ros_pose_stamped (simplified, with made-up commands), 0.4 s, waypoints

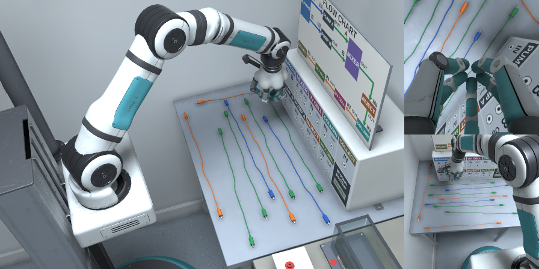R 647 243 174, 3 22 -98, 92 -39 -6, 17, tips 0 -19 145, 13 -5 144, 9 12 144, -9 12 144, -13 -5 144. Camera 163 -771 1170, 16 68 -72, 94 -33 -10
pose: {position: {x: 0.6465, y: 0.2431, z: 0.1744}, orientation: {x: -0.831, y: -0.546, z: -0.071, w: 0.083}}
gripper: {position: 0.0167}
thumb: {thumb_x: 0.0000, thumb_y: -0.0193, thumb_z: 0.1452}
index: {index_x: 0.0133, index_y: -0.0050, index_z: 0.1440}
middle: {middle_x: 0.0087, middle_y: 0.0121, middle_z: 0.1444}
ring: {ring_x: -0.0087, ring_y: 0.0121, ring_z: 0.1444}
little: {little_x: -0.0134, little_y: -0.0048, little_z: 0.1443}

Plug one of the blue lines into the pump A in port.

pose: {position: {x: 0.6466, y: 0.2437, z: 0.1714}, orientation: {x: -0.838, y: -0.535, z: -0.070, w: 0.086}}
gripper: {position: 0.0237}
thumb: {thumb_x: 0.0000, thumb_y: -0.0209, thumb_z: 0.1463}
index: {index_x: 0.0186, index_y: -0.0062, index_z: 0.1465}
middle: {middle_x: 0.0114, middle_y: 0.0166, middle_z: 0.1462}
ring: {ring_x: -0.0113, ring_y: 0.0166, ring_z: 0.1462}
little: {little_x: -0.0189, little_y: -0.0061, little_z: 0.1467}
